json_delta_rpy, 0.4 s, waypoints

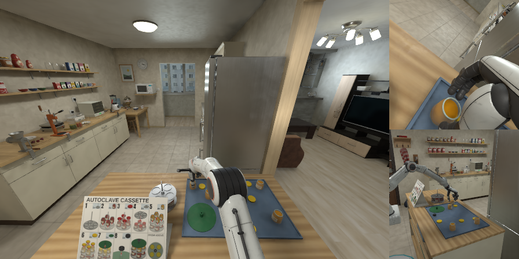R 824 170 71, 0 0 -100, 100 4 0, 58, tips 21 27 177, 34 106 178, 9 106 178, -14 58 93, -31 55 84. Base. Camera 36 157 819, 93 0 -37, 0 -100 0

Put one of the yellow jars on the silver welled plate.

{"arm": {"position": {"x": -0.1, "y": -0.5, "z": -12.1}, "rotation": {"roll": -0.5, "pitch": -0.5, "yaw": 0.0}, "grip": 0.33, "thumb": {"thumb_x": 0.1, "thumb_y": 5.9, "thumb_z": -0.5}, "index": {"index_x": 0.0, "index_y": -6.8, "index_z": 0.0}, "middle": {"middle_x": 0.0, "middle_y": -6.8, "middle_z": 0.0}, "ring": {"ring_x": 0.0, "ring_y": 0.0, "ring_z": 0.1}, "little": {"little_x": 0.3, "little_y": 0.1, "little_z": 0.0}}, "base": {"forward": 0.1, "left": -0.4, "turn_left": 0.0}}
